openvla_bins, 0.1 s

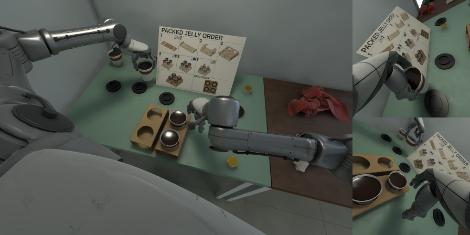R 78 12 638, 0 55 84, -29 -80 52, 80, tips 11 4 134, 25 99 136, 7 99 135, -11 43 70. L -160 -261 799, 0 53 85, -94 29 -19, 68, tips 12 -8 134, 26 -92 135, 7 -94 135, -11 -46 61. Base. Head 28 57. Camera 667, 0 -54 -84

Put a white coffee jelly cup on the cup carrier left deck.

144 122 137 128 128 128 180 128 130 128 128 127 128 128 127 128 128 128 128 131 137 121 128 136 139 131 128 128 128 128 128 128 128 128 128 128 128 128 128 128 128 128 128
